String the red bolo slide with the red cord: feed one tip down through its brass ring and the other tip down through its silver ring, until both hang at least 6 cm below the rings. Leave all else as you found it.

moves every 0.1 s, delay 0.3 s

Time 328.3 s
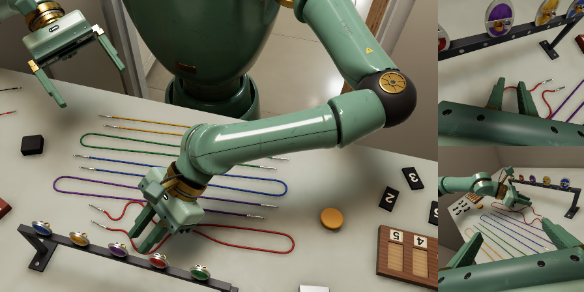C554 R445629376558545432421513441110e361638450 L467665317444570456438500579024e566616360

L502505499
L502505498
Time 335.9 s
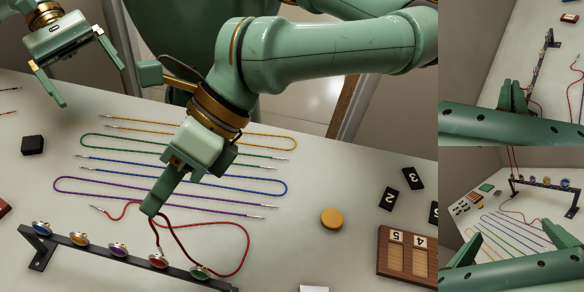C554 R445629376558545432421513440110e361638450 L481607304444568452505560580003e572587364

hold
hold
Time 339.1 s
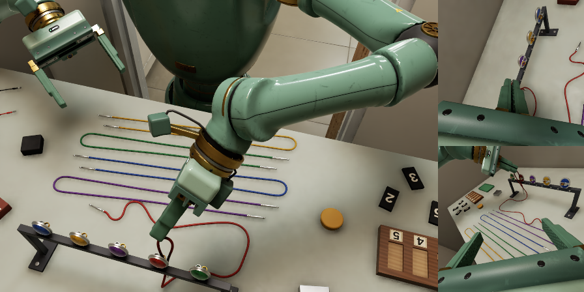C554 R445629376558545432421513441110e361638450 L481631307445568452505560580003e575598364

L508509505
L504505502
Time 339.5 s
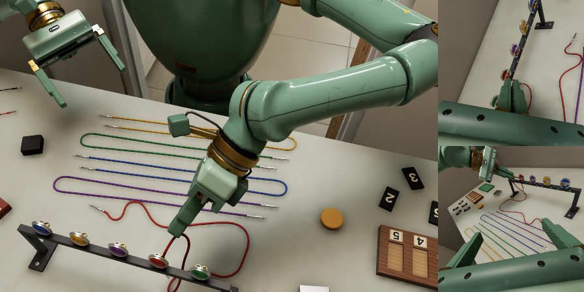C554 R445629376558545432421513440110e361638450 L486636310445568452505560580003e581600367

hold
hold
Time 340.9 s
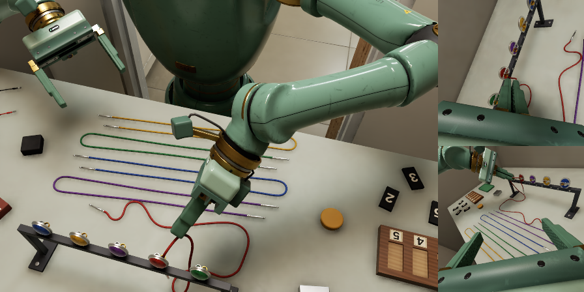C554 R445629376558545432421513441110e361638450 L487637310445568452505560580003e582601367

hold
hold
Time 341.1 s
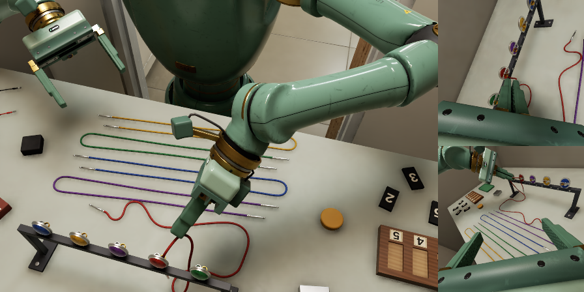C554 R445629376558545432421513441110e361638450 L487637310445568452505560580003e582601367

L500499501
L501498505
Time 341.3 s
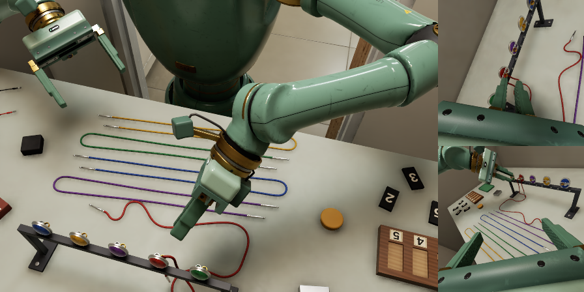C554 R445629376558545432421513441110e361638450 L487637310445568452505560580015e582601367

L503496511
L504495518
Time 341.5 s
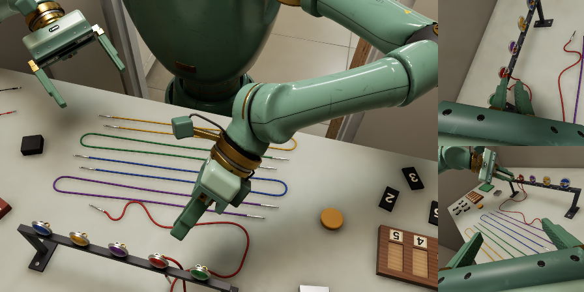C554 R445629376558545432421513441110e361638450 L487637310445568452505560580015e582601367

L503495524502498501513
L497499524505494502500
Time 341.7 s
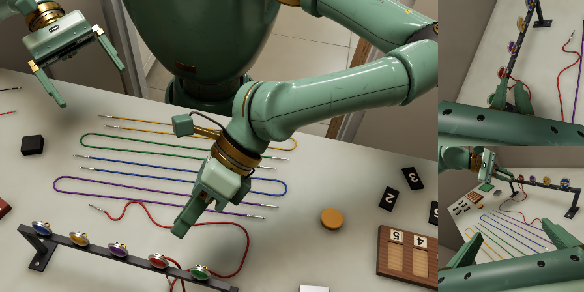C554 R445629376558545432421513441110e361638450 L487637311445568452505560580015e582601368

L490505520507491504500e494497496
L483511516510489505500
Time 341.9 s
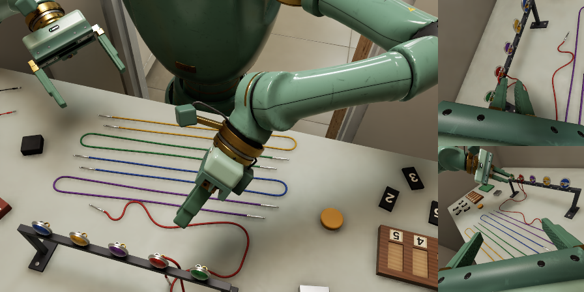C554 R445629376558545432421513440110e361638450 L488636316445568452505560580015e584601369

L480513514511487505500
L479514514511486505500
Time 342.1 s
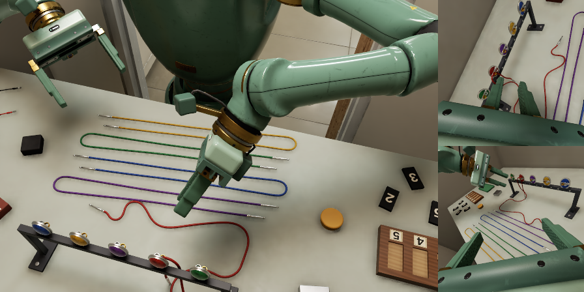C554 R445629376558545432421513441110e361638450 L487636320446569452499557582028e585601370

L479514514511485505500
L479514514511485505500
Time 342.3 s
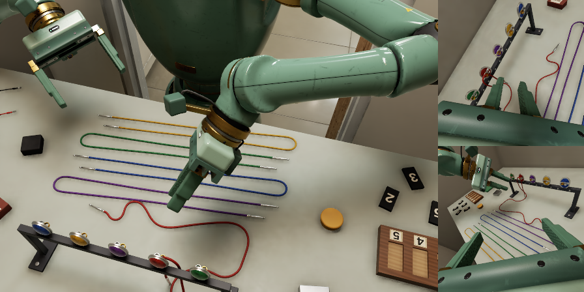C554 R445629376558545432421513441110e361639450 L483638323447570453489550586028e583600368

L479514514512486505500
L480514513512486506500
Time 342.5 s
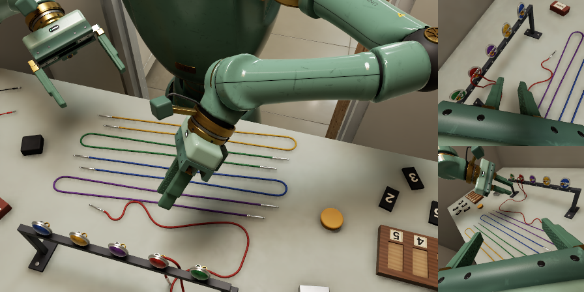C554 R445629376558545432421513441110e361639449 L478642326449572453478542588028e578601365

L480514513511486506500
L479514514511486505500
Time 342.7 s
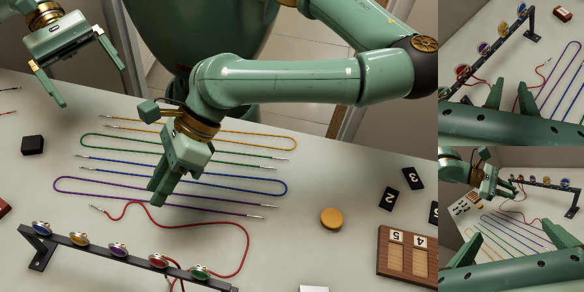C554 R445629376558545432421513441110e361639449 L474645329452574453467534588028e573602362

L479514514511486505500
L480514514511486505500
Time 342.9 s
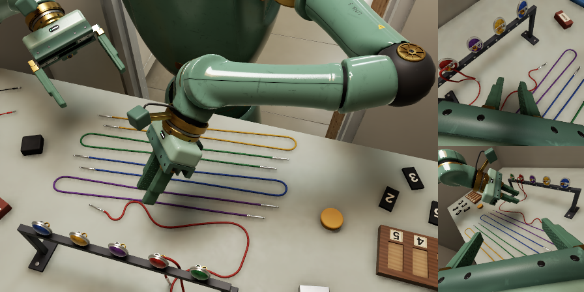C554 R445629376558545432421513441110e361638449 L470648331453576455457525587028e568604360

L481515512510487505500
L483519509507490504500e480510496
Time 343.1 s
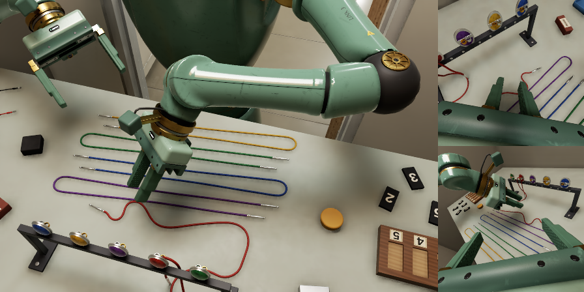C554 R445629376558545432421513441110e361638449 L465651334455578457447516583028e563606358

L487523504505493503500
L491525500
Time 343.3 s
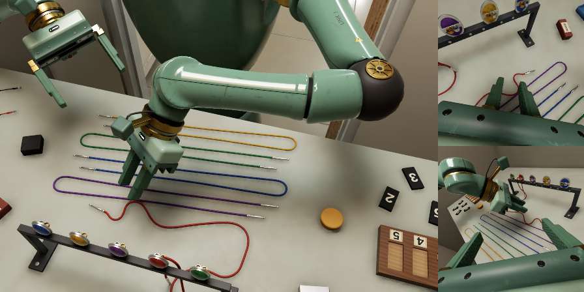C554 R445629376558545432421513441110e361638449 L461654337456580458438507578028e557608356

L495525498
L497519498
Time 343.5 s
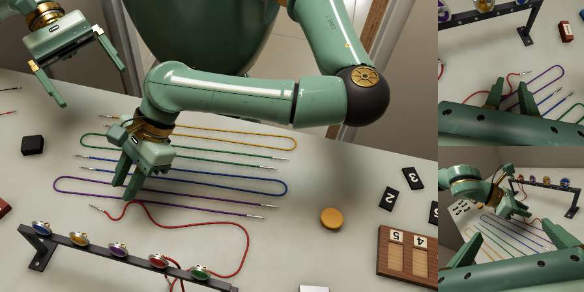C554 R445629376558545432421513441110e361638449 L456660338457581459432501573028e551612355

L498512499
L499506500
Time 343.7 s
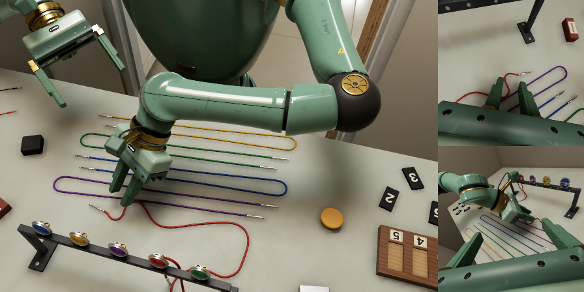C554 R445629376558545432421513441110e361639449 L455664338457581460431500573028e550614355

hold
hold
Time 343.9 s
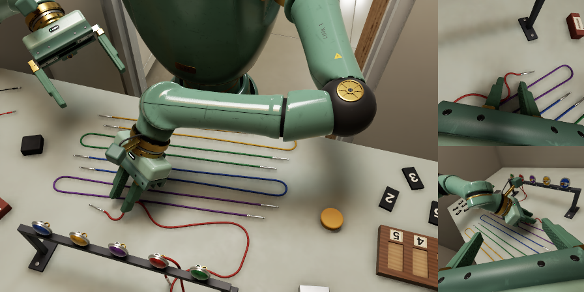C554 R445629376558545432421513441110e361639449 L455668337457581460431500573028e550616355

hold
L500500500500500500496
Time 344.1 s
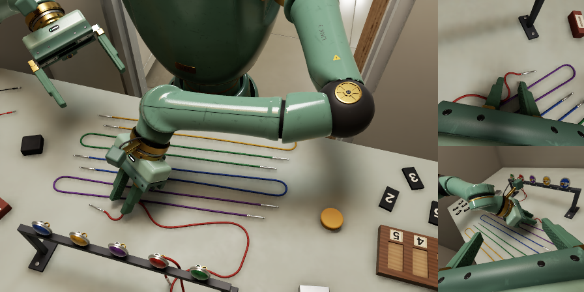C554 R445629376558545432421513441110e361639450 L455669337457581459432500573028e549617355

L500503500
L500505500501499500496
L500506500
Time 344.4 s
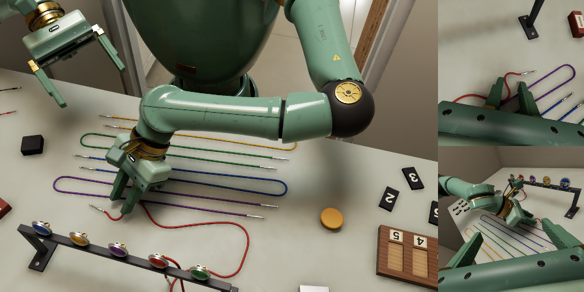C554 R445629376558545432421513441110e361639450 L455669337457581459432500573028e549617355

L500505500500500500495
L500505501
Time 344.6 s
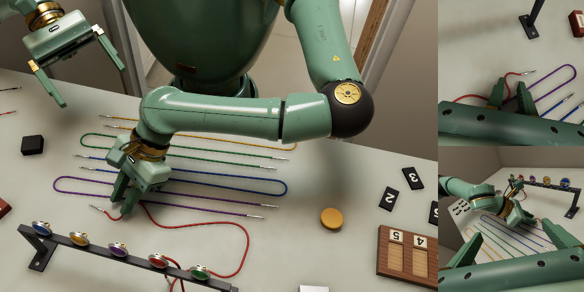C554 R445629376558545432421513441110e361639450 L455670337457581459432500573019e549618355

L501505501
L501505500
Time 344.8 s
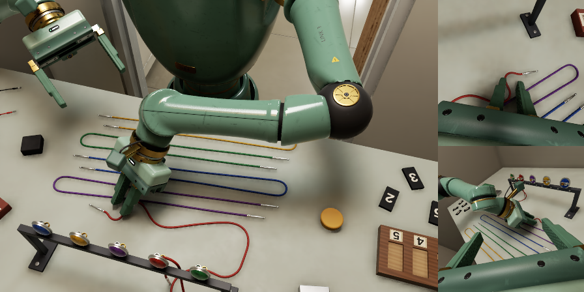C554 R445629376558545432421513441110e361639450 L455671337457581460431500572014e549619355

L500499500
hold
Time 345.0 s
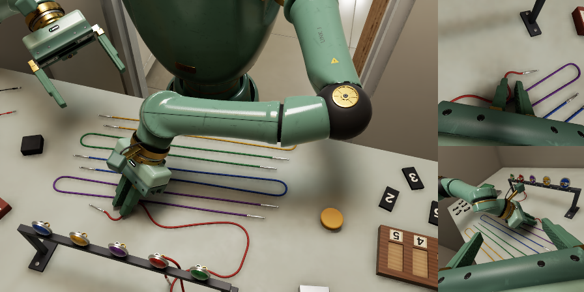C554 R445629376558545432421513441110e361639450 L454673337457581460431500573015e549619355

hold
hold
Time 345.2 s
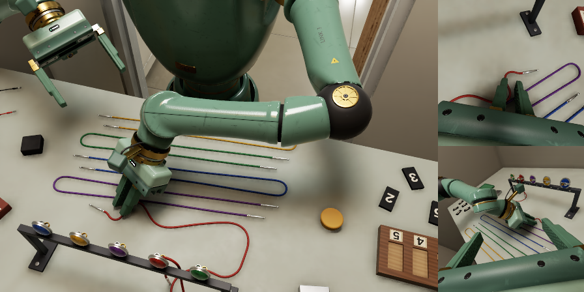C554 R445628376558545432421513441110e361638450 L455673337457581459431500573014e549620356

hold
hold
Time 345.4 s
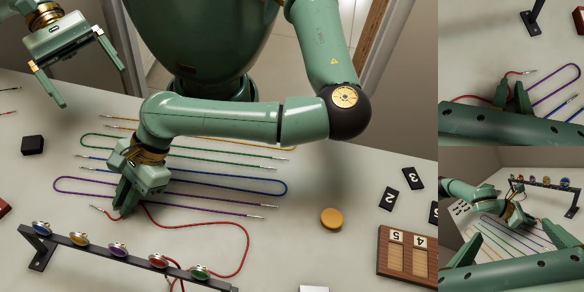C554 R445629376558545432421513441110e361639450 L454673337457581460431500573015e549619355

hold
L501499501500500500496
hold
L500499500500500500497
L500500500
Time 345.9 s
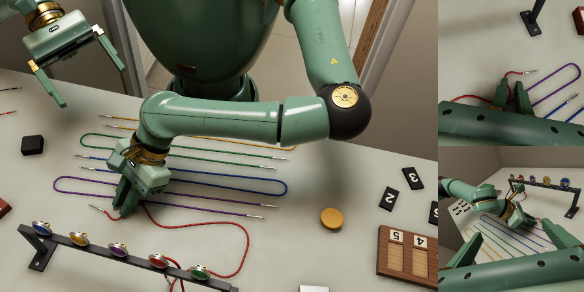C554 R445629376558545432421513441110e361639450 L454672337457581460431500573014e549619355

L500500500500500500497
hold
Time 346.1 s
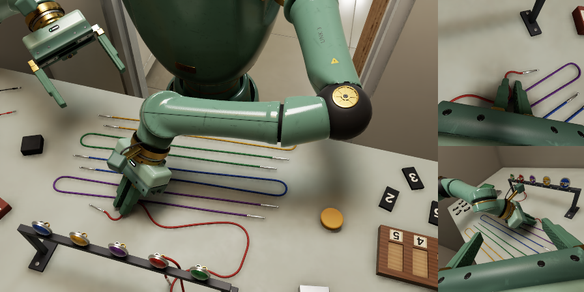C554 R445629376558545432421513441110e361639450 L455672337457581460431500573011e549619355

hold
hold
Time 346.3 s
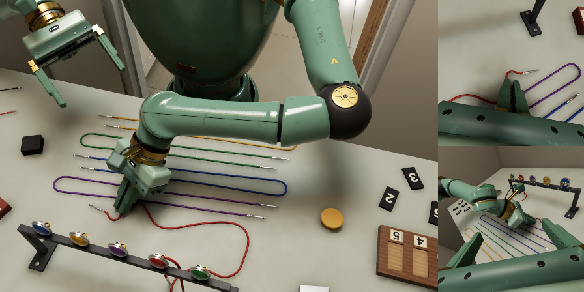C554 R445629376558545432421513441110e361639450 L455672337457581460431500573005e549619355

L501495501
L501490500500500500505
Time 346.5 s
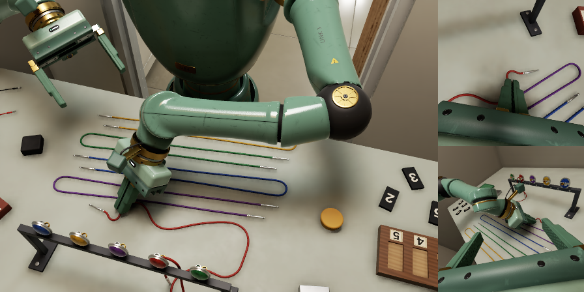C554 R445629376558545432421513441110e361639450 L455672337457581460431500573002e549619355

L502482498499502500500
L504475496497504499505
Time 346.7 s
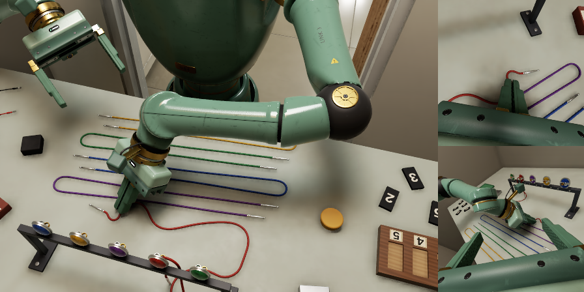C554 R445629376558545432421513441110e361639450 L455672337457581460431500573002e549619355

L508468492494507497500
L512463488492509496500
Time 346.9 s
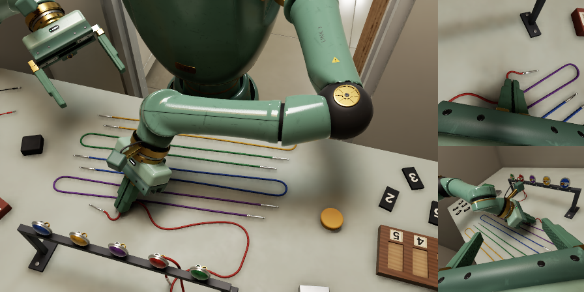C554 R445629376558545432421513441110e361639450 L455671337457581460431500573003e549618355

L515461484491512495500
L516460482490514495500
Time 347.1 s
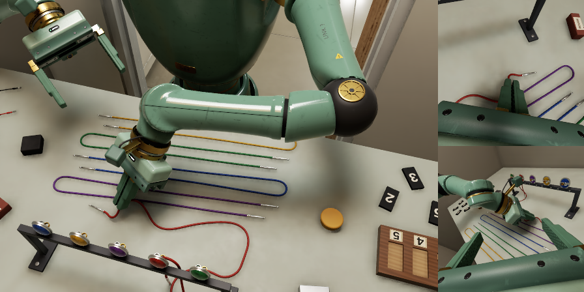C554 R445629376558545432421513441110e361639450 L455666336457580459433502574003e551616355

L517460481489515495500
L517460481488514495500
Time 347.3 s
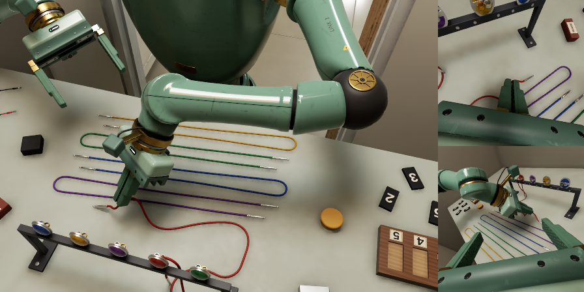C554 R445629376558545432421513440110e361639450 L458658334456579458438508578003e553611355

L517460481488514495500
L516460482489514494500
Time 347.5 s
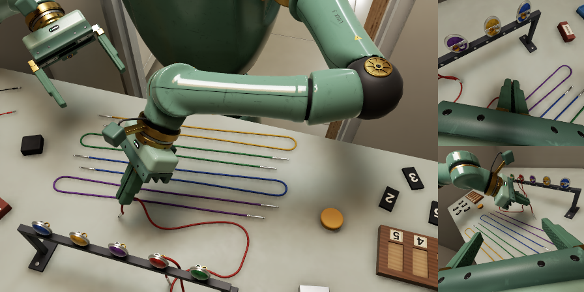C554 R445629376558545432421513440110e361639450 L461650330455578457447516583003e558606356

L516460482489514494500
L516461481489514495500e513482508
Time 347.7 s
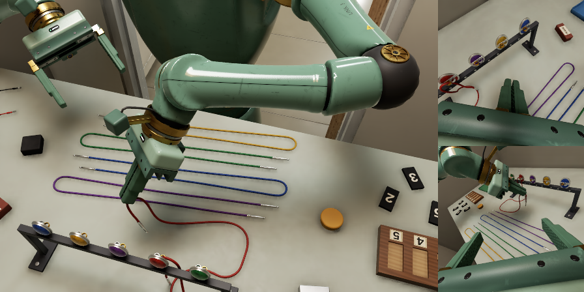C554 R445629376558545432421513440110e361639450 L465641326453576455457525587003e562602357

L515466482489514495500
L514473482490513495500
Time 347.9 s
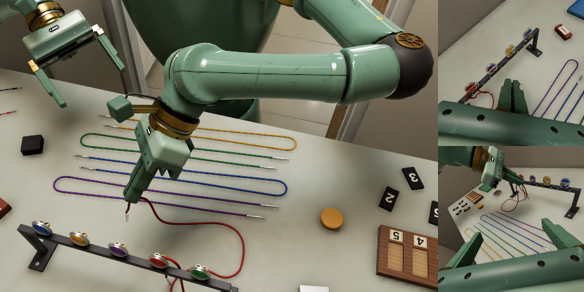C554 R445629376558545432421513440110e361639450 L468633322451574454468534588003e565598359

L512481482491511496500
L510488482492510497500
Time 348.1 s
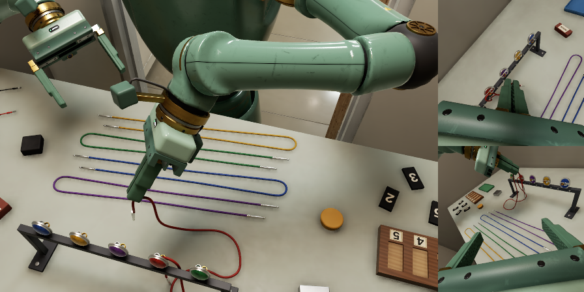C554 R445629376558545432421513441110e361639450 L472624318450573453478542588003e568594361

L508493484493509497500
L507496486494507498500
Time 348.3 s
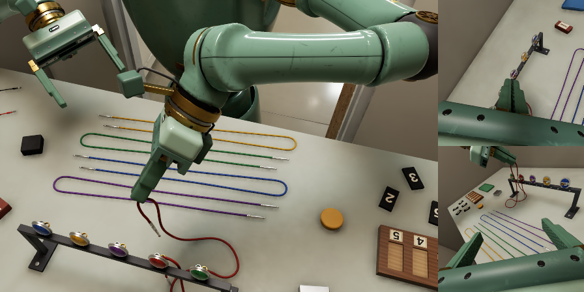C554 R445629376558545432421513441110e361639449 L475619314448571453489549586003e570592362

L505498490496505498500
L503499494497503499500
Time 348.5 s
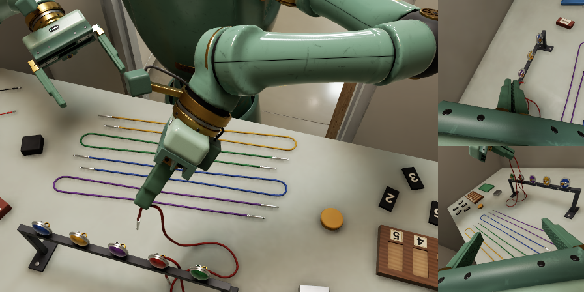C554 R445629376558545432421513441110e361639449 L477616310446570453497554584003e572592363

hold
L501499500
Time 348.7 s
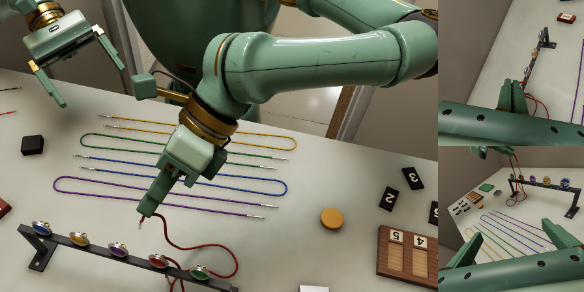C554 R445629376558545432421513441110e361639449 L479615307445569453502558582003e572592363

hold
hold
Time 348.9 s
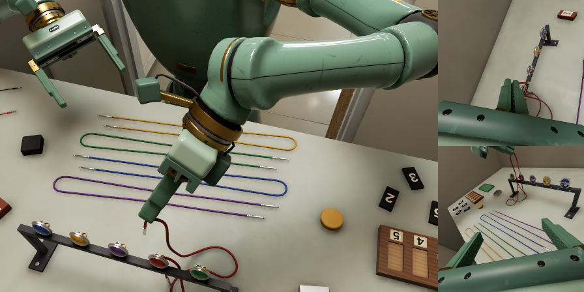C554 R445629376558545432421513441110e361639449 L479615306444568453505559580003e572592363

hold
hold
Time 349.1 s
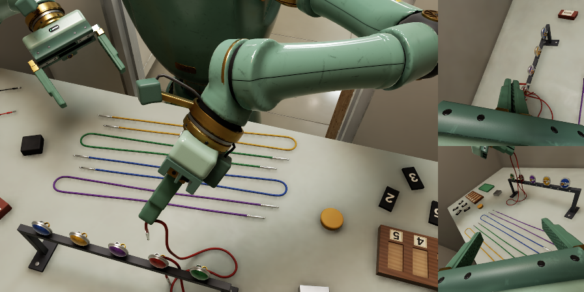C554 R445629376558545432421513441110e361639449 L480615305444568453505560580003e573593363

hold
hold
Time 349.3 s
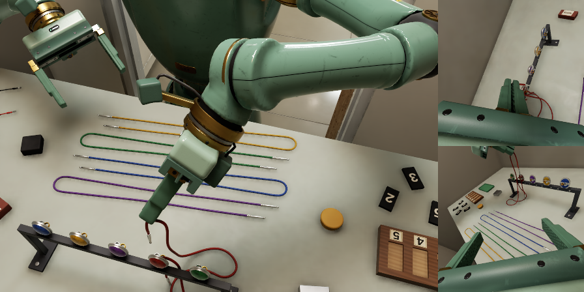C554 R445629376558545432421513441110e361639449 L480615305444568453505560580003e573593363

hold
hold
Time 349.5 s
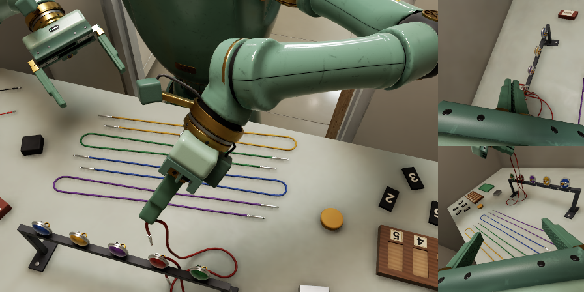C554 R445629376558545432421513441110e361639449 L480615305444568453505560580003e573593363

hold
hold
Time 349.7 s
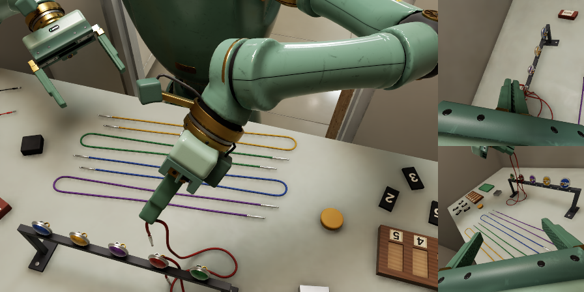C554 R445629376558545432421513441110e361639449 L480615305444568453505560580003e573593363

hold
hold
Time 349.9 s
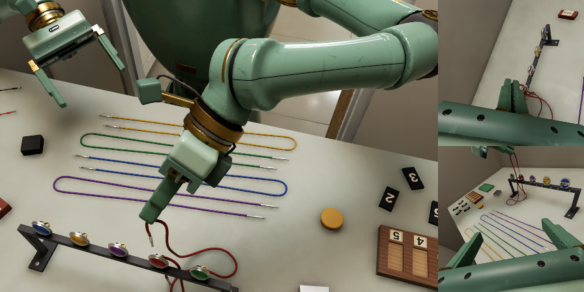C554 R445629376558545432421513441110e361639449 L480615305444568453505560580003e573593363

L500500500
L501502498
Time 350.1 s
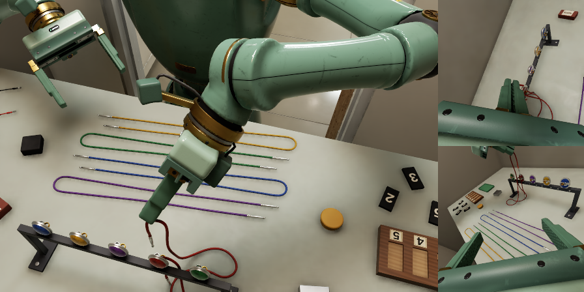C554 R445629376558545432421513441110e361639449 L480615305444568453505560580003e573593363

L501504497
L502505497
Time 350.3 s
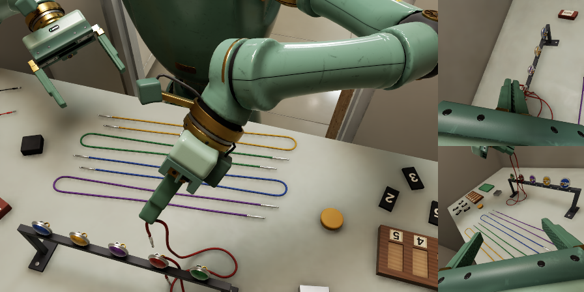C554 R445629376558545432421513441110e361639449 L480615305444568453505560580003e573593363

L501504498
L501503499
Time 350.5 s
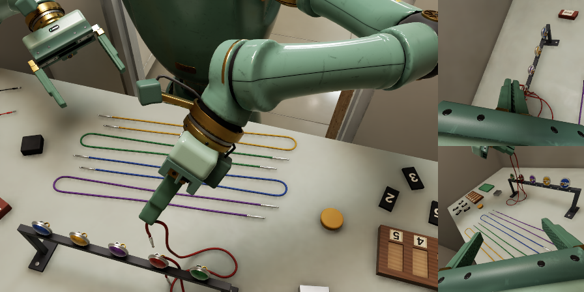C554 R445629376558545432421513441110e361639449 L480615305444568453505560580003e573593363

hold
hold
